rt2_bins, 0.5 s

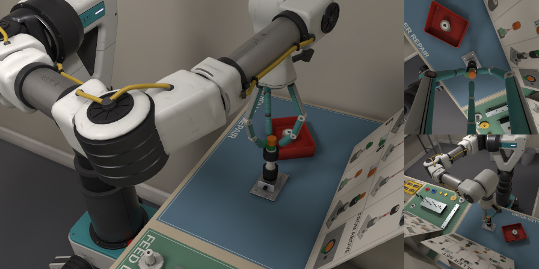R 508 5 921, 0 0 -100, 47 -88 0, 34, tips 0 -24 200, 21 12 200, -20 12 199. Camera 705 -646 1476, -38 68 -62, 90 44 -7

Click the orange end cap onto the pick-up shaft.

0 102 116 190 145 89 126 165 128 121 128 134 131 128 122 131 128
